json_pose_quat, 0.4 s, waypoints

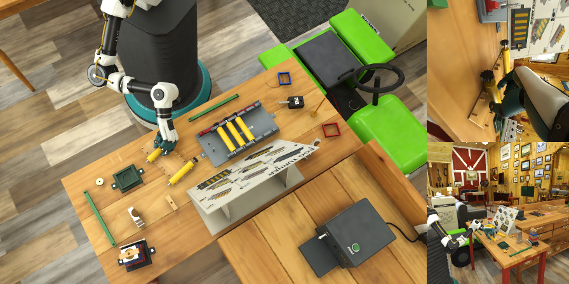R 427 -547 22, -15 -70 -70, 98 -22 0, 16, tips 15 25 124, 15 69 126, 6 44 74, -10 40 66, -21 39 60. Base. Camera 817 -847 1315, -17 32 -93, 84 54 3
{"arm": {"position": [0.427, -0.547, 0.022], "rotation": [0.242, 0.719, 0.578, -0.302], "gripper": 0.016, "thumb": [0.015, 0.025, 0.124], "index": [0.015, 0.069, 0.126], "middle": [0.006, 0.044, 0.074], "ring": [-0.010, 0.040, 0.066], "little": [-0.021, 0.039, 0.060]}, "base": [0.000, 0.000, 0.000]}

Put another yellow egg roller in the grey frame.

{"arm": {"gripper": 0.000, "thumb": [0.015, 0.035, 0.123], "index": [0.015, 0.058, 0.124], "middle": [0.006, 0.044, 0.073], "ring": [-0.010, 0.040, 0.065], "little": [-0.021, 0.039, 0.059]}}
